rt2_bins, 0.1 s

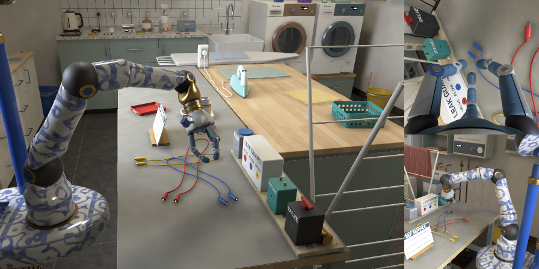R 572 -48 128, 29 -53 -80, -38 70 -60, 22, tips 0 -19 147, 17 10 147, -17 10 147. Base. Camera 390 -1007 634, 14 90 -41, 99 -15 2

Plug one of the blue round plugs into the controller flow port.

0 128 128 122 128 128 128 216 128 128 128 128 128 128 128 128 128 128 128 128
